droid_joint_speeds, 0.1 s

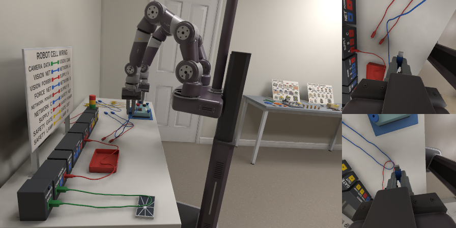R joints -12 26 31 101 -1 20 82, 410 -116 964, 2 0 -100, -93 -36 -1, 15. L joints -5 13 39 113 10 14 -65, 349 156 977, 1 -4 -100, -86 -50 1, 15. Torso joints 807. Base. Camera -116 1149 1322, 23 -93 -29, -95 -27 12

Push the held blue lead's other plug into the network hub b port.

[-0.27, -0.53, -0.05, 0.41, 0.08, 0.15, -1.45, 1.00, 0.81, -0.24, -0.17, 0.17, -0.14, 0.22, 0.46, 1.00, 0.000, 0.000, 0.000, 0.00]
